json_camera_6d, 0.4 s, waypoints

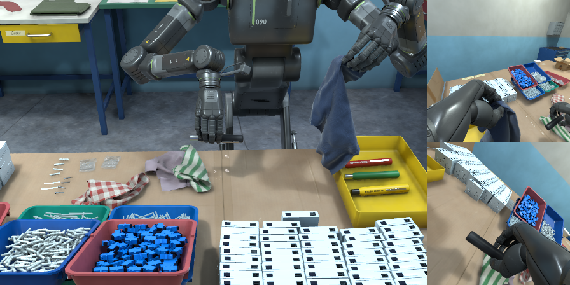R 6 -15 1281, 1 88 48, 2 48 -88, 18, tips 15 26 124, 21 60 125, 4 60 126, -13 59 122, -28 57 109. L 333 -207 1124, -65 66 38, 16 -37 92, 0, tips 16 -46 121, 21 -59 125, 4 -59 124, -12 -55 122, -28 -57 109. Base. Camera 808, -1 -85 -53
{"right": {"position": [0.006, -0.015, 1.281], "rotation": [1.000, -0.018, 0.010, 0.018, 0.480, -0.877], "gripper": 0.018, "thumb": [0.015, 0.026, 0.124], "index": [0.021, 0.060, 0.125], "middle": [0.004, 0.060, 0.126], "ring": [-0.013, 0.059, 0.122], "little": [-0.028, 0.057, 0.109]}, "left": {"position": [0.333, -0.207, 1.124], "rotation": [-0.741, -0.658, -0.133, 0.163, -0.368, 0.916], "gripper": 0.000, "thumb": [0.016, -0.046, 0.121], "index": [0.021, -0.059, 0.125], "middle": [0.004, -0.059, 0.124], "ring": [-0.012, -0.055, 0.122], "little": [-0.028, -0.057, 0.109]}, "base": [0.000, 0.000, 0.000]}

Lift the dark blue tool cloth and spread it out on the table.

{"right": {"position": [0.059, 0.020, 1.266], "rotation": [1.000, -0.018, 0.010, 0.018, 0.497, -0.868], "gripper": 0.004, "thumb": [0.016, 0.042, 0.120], "index": [0.021, 0.051, 0.122], "middle": [0.004, 0.058, 0.125], "ring": [-0.012, 0.057, 0.121], "little": [-0.028, 0.057, 0.109]}, "left": {"position": [0.344, -0.222, 1.104], "rotation": [-0.711, -0.686, -0.155, 0.156, -0.369, 0.916], "gripper": 0.000, "thumb": [0.017, -0.053, 0.118], "index": [0.021, -0.051, 0.123], "middle": [0.004, -0.059, 0.124], "ring": [-0.012, -0.056, 0.122], "little": [-0.028, -0.058, 0.109]}, "base": [0.000, 0.000, 0.000]}
